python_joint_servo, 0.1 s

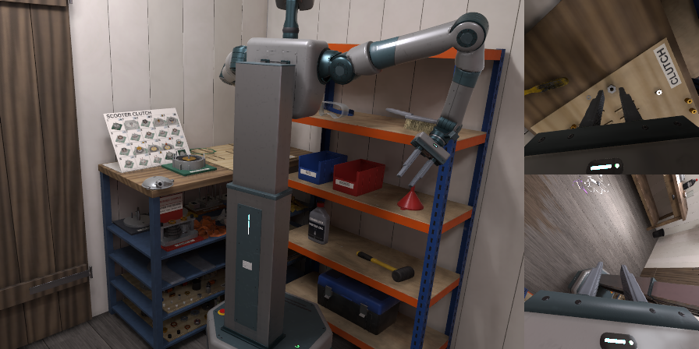R joints 11 112 -77 124 -71 61 -34, 17 -530 1044, -64 30 -71, -31 74 60, 42. L joints 75 49 -102 71 -92 65 -14, 660 452 921, 0 0 -100, -60 -80 0, 36. Torso joints 891. Base. Camera -1505 -943 1470, 80 54 -28, 57 -82 4
right.servo_j([0.184, 1.960, -1.344, 2.167, -1.246, 1.072, -0.602])
right.gripper.move(0.042)
left.servo_j([1.317, 0.855, -1.781, 1.233, -1.598, 1.135, -0.249])
left.gripper.move(0.036)
torso.move(0.891)
base.move(0.000, 0.000, 0.000)

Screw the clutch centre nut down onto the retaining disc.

right.servo_j([0.184, 1.960, -1.343, 2.167, -1.245, 1.073, -0.602])
right.gripper.move(0.043)
left.servo_j([1.307, 0.850, -1.781, 1.223, -1.599, 1.126, -0.252])
